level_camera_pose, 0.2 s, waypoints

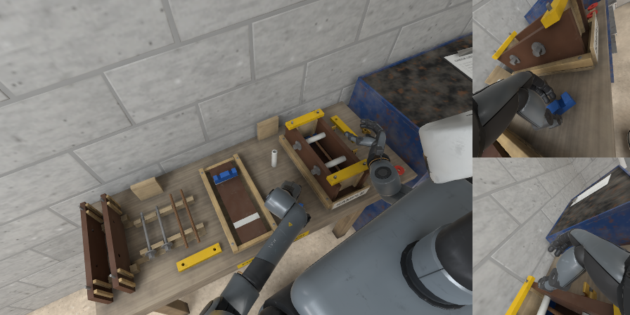R 352 737 605, -55 21 81, 83 1 56, 61, tips 17 8 124, 27 85 125, 6 86 124, -13 40 66. L 116 908 416, 0 100 0, -44 0 -90, 36, tips 17 -19 124, 26 -71 125, 6 -72 125, -15 -72 121. Base. Camera 931, -8 82 57, 100 10 0
R588684401445521581583501556061t500500500i500500500m500500500r500500500 L529727354500600500456500410036t500500500i500500500m500500500r500500500 B500500500

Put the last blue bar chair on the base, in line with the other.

L529729354500600500456500410026t500495500i499506500m500505500r500505500
